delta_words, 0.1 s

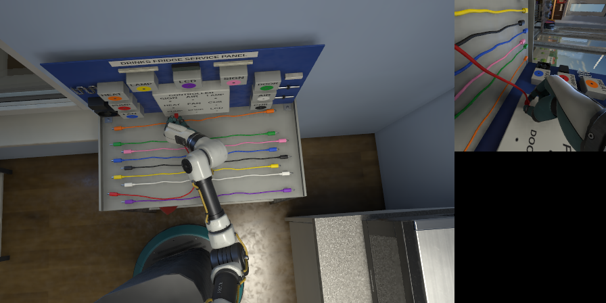R -168 1180 317, -11 58 81, -99 -1 -13, 0, tips 15 38 124, 16 58 126, 6 45 63, -10 43 56, -22 42 51. Base. Camera 1270, 0 98 18, 100 0 0

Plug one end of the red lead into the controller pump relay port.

R left 1 up 2 away 7 tipaway 0t504535481i507464479m500500500r500500499l500500500 B500500500
